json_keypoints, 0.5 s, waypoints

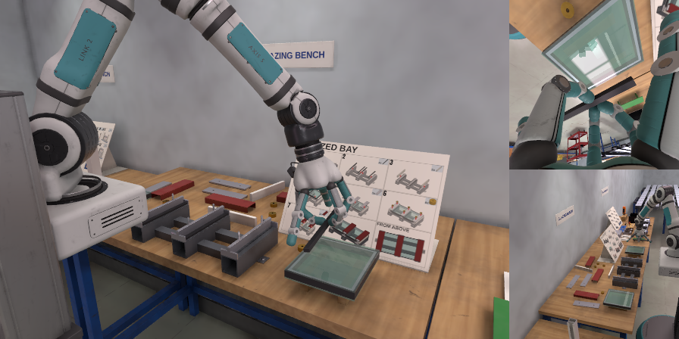R 370 -435 166, 0 -31 -95, 6 -95 31, 10, tips 0 -13 132, 113 -37 128, 8 11 132, -7 11 132, -113 -37 129. Base. Camera -305 -687 512, 80 52 -30, 54 -84 -2
{"arm": {"points": [370.5, -397.9, 280.4, 369.5, -420.8, 161.6, 371.3, -449.6, 171.0], "thumb": [0.0, -13.2, 131.6], "index": [113.0, -36.8, 128.5], "middle": [7.6, 10.8, 132.0], "ring": [-7.3, 10.8, 132.5], "little": [-112.6, -36.8, 129.0]}, "base": [0.0, 0.0, 0.000]}

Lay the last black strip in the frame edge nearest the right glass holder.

{"arm": {"points": [372.0, -302.7, 275.0, 363.1, -348.4, 163.9, 379.5, -358.7, 168.7], "thumb": [0.0, -9.8, 129.3], "index": [113.2, -36.9, 128.2], "middle": [6.0, 7.9, 129.3], "ring": [-5.5, 7.2, 129.5], "little": [-112.8, -36.9, 128.9]}, "base": [0.0, 0.2, 0.000]}
